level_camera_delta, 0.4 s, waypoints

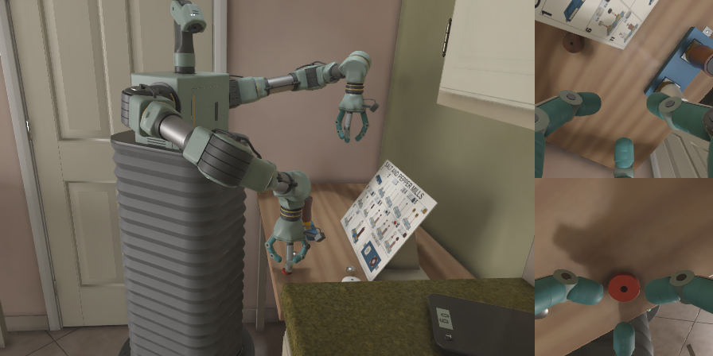R 81 580 933, 0 100 0, -87 0 -50, 37, tips 0 -27 133, 23 13 133, -23 13 133. L 296 279 1281, 0 100 0, -39 0 -92, 44, tips 0 30 146, 26 -15 147, -26 -15 146. Base. Camera 605, 1 33 95, 100 -4 0

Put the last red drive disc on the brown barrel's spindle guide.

R500526500499499499501t500500500i500500500m500500500 L500500500500500500501t500500500i500500500m500500500 B500500500
